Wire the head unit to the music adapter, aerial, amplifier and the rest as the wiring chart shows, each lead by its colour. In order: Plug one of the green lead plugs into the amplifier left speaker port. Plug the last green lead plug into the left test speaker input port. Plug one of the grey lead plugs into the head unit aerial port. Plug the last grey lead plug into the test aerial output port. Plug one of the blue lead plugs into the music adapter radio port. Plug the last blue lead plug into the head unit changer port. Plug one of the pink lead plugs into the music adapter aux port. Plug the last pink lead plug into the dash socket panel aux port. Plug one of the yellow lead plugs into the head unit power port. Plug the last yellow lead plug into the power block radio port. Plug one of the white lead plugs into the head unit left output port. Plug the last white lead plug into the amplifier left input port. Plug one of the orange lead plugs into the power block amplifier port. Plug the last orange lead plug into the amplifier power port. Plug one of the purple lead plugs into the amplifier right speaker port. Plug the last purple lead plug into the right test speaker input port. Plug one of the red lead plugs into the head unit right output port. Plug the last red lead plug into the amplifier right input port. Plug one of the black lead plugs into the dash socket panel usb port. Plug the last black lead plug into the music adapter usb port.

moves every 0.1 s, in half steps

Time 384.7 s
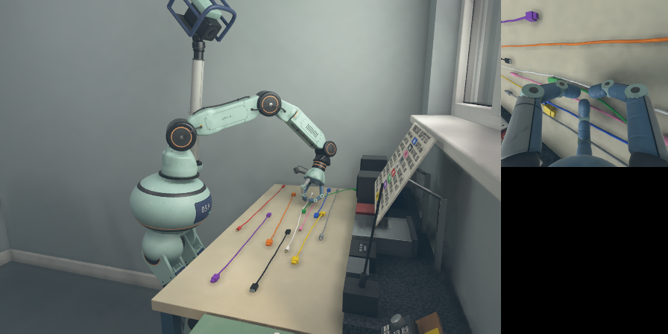C512 R556616604459582460558557558015t500485633i513508633m486507633e516512611

R486478471
R484478465
R487478466
R491488479
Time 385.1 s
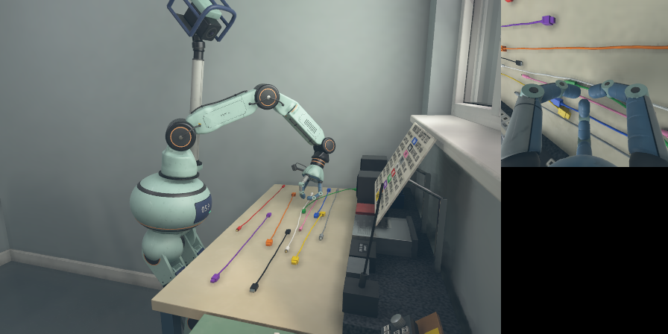C512 R553612597459582460558557558015t500485633i513508633m486507633e514505607

hold
hold
hold
R496502479
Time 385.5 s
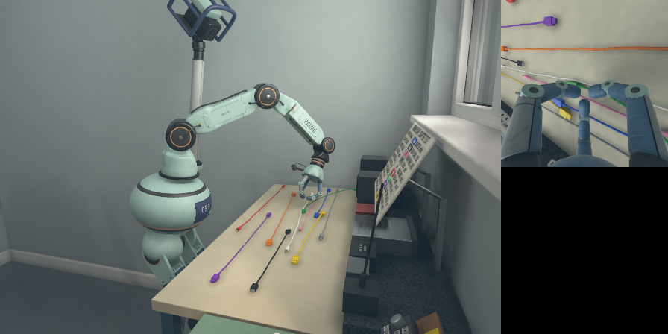C512 R553612596459582460558557558015t500485633i513508633m486507633e514504607

R488502457500494500500
R481504443500478500500
R478504438500462500500
R480504437498454501500
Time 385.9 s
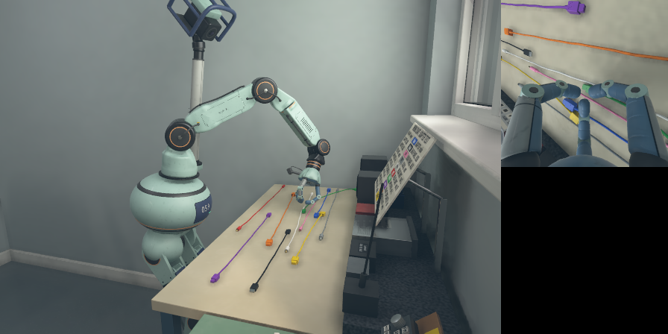C512 R549613585466582454548557566015t500485633i513508633m486507633e512499602

R480504437497452499500
R478506438499452498500
R479510442500458500500
R486520457500476500500
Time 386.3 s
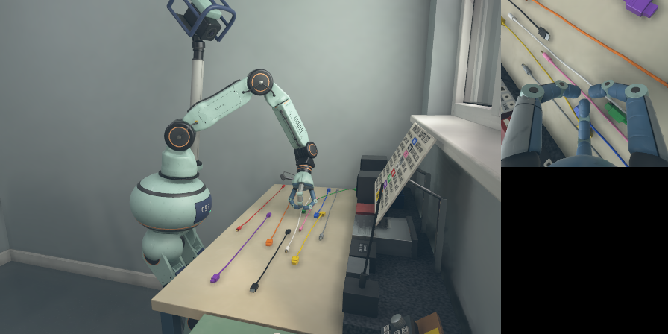C512 R545614571484582445523557579015t500485633i513508633m486507633e508491598

R491528472
R496528486498498501500
R499524496
R500518500499500498500
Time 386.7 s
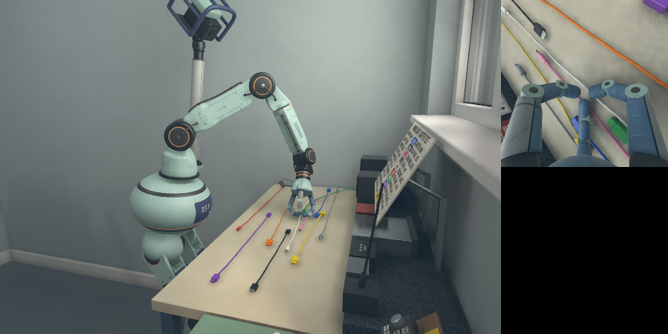C512 R544621567486582444520558579015t500485633i513508633m486507633e510494596

R498512501t500505500i496498500m505498500
R500508500
Rt500505500i496498500m505499500
R499506498t500505500i495499500m505499500
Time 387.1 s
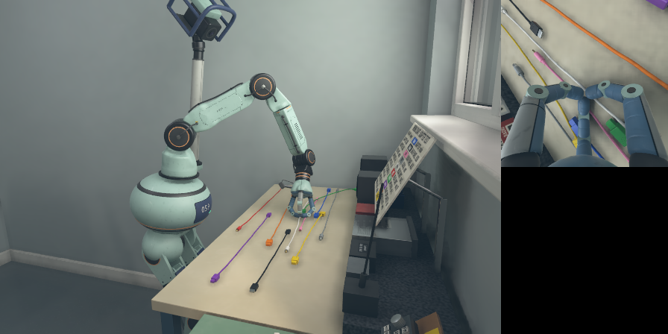C512 R544622567486582444520558579005t500490633i510505632m490504632e511495596

Rt500505500i496499500m505499500
R499500498t500505500i496499501m504499501
R497494499t500506499i495499500m505498500
R489492502t500506499i495498500
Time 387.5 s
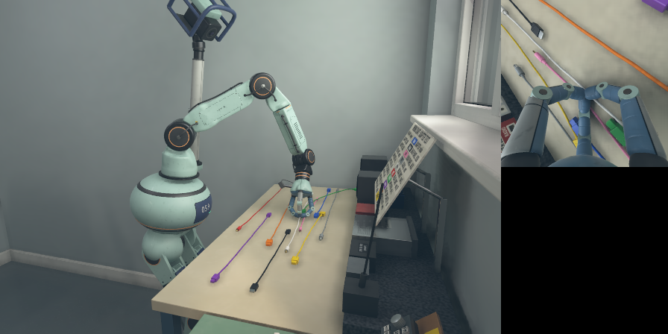C512 R544621567486582444520558579000t500494635i507504634m493504634e510494596

R483492507t500506498i494497498m506497498
R478494510i493496498m507496498
R475498509t500505496i495497496m505497496
R477500508t500508494i492495493m508495493
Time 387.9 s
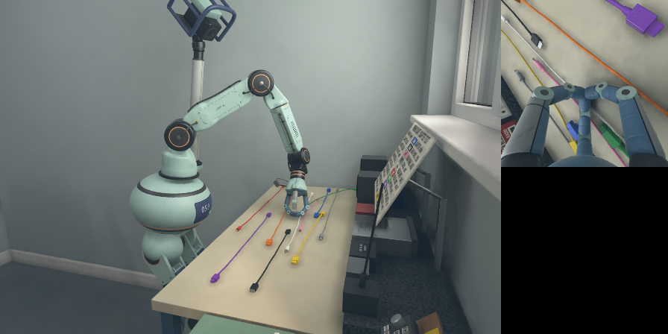C512 R539620569486582444520558579000t500494636i507504636m494504636e509492597

R478500507t500510493i490494492m509494492
R489500505t500505495i494496494m506496494
R497500502t500495497i502501497m498501497
Rt500490498i507504498m493504498
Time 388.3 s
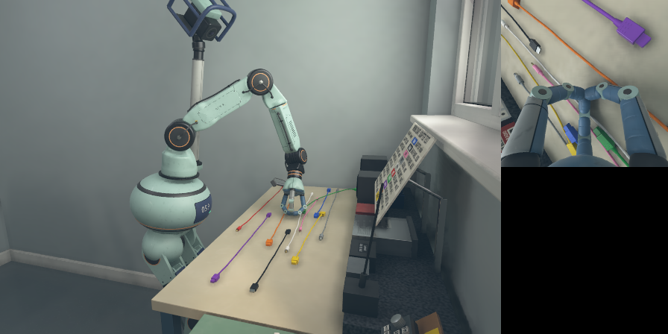C512 R537620570486582444520558579001t500492633i508505633m492504633e508491598

Rt500490498i507504499m493505499
hold
Rt500498500m498501500
Rt500501500
R500498500t500501500
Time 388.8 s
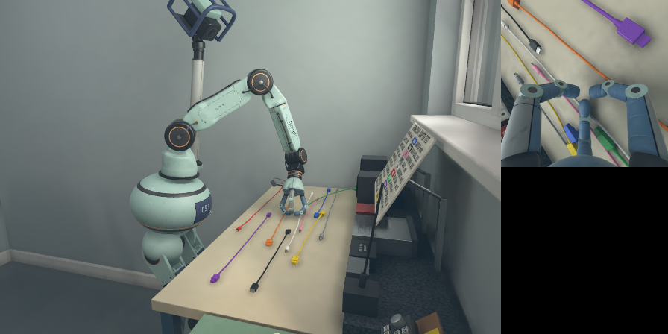C512 R537620570486582444520558579016t500484633i514508633m486508633e508491598

R500488500
R501478502
R512472514
R523472528
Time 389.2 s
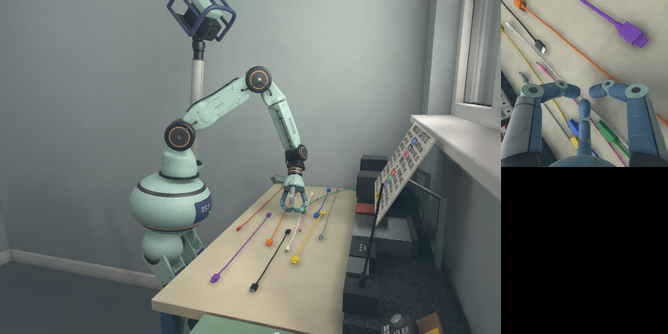C512 R537616571486582444520558579015t500484632i514508633m486508633e506488598

R535476542500502500500
R540480550501504502500
R543490553501504502500
R545498554500504500500
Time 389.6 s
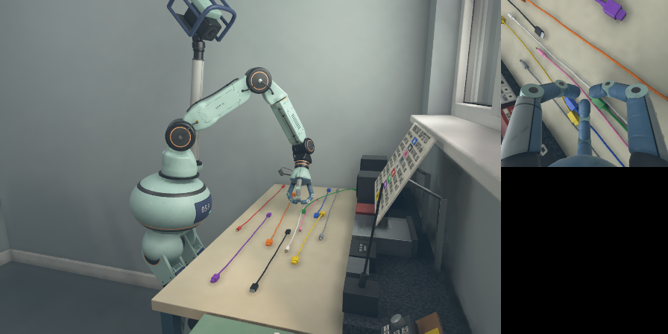C512 R546612581484582445522557579015t500484632i514508633m486508633e507490604

R542502549500504500500
R536504543500504500500
R530504538
R524502529
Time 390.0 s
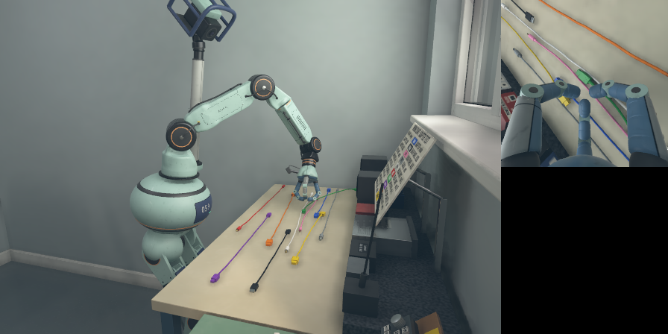C512 R554612591483582445524558578015t500484632i514508633m486508633e510496609

R513502516
R505500504
hold
hold
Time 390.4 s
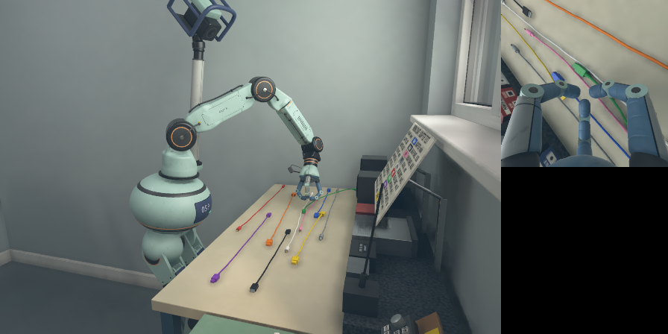C512 R556612594483582445523558578015t500484632i514508633m486508633e510497610

R492506484511498495500t500496500i503502500m497502500
R485510469523498492500
R481508460529498490500
R480508458534498490500i501500500
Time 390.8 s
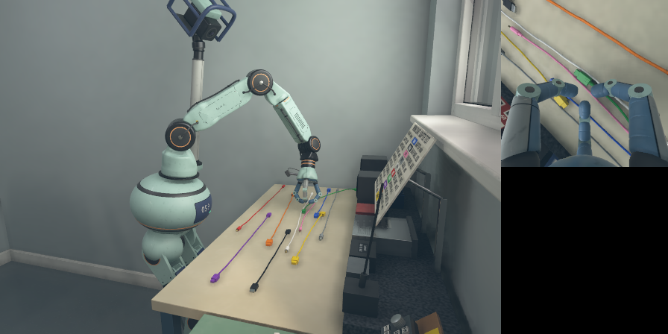C512 R553615587489591460525542587022t500481632i516510633m484510633e508491603

R481510460532498491500
R484510465526498492500
R491516479516500494500
R497522495
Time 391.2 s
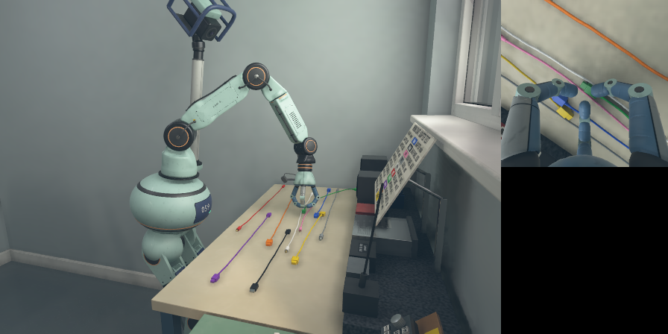C512 R550617582494597475526526593023t500481632i517510633m483510633e505485593

R498520501
R500514500t500505500i496498500m504497500
R500508500
R500504500t500505500i496497500m504497500
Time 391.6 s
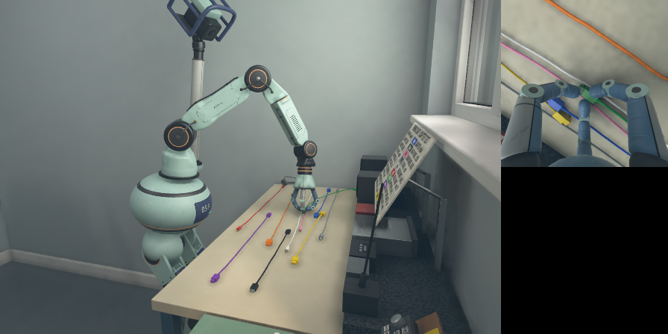C512 R550621582494597475526526593016t500485632i514508633m486508633e506488593

Rt500504500i499500500m501500500
Rt500504500
Rt500504500i500501499
Rt500504500
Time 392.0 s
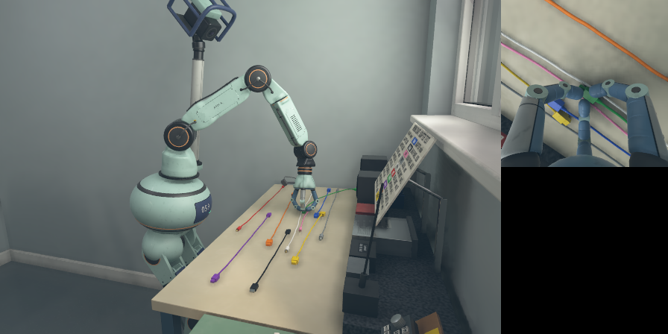C512 R550621582494597475527526593012t500490632i515508633m486508633e506488593

Rt500504500m500500499
Rt500504500
Rt500501500m501499499
Rt500500499i496498498m504498498
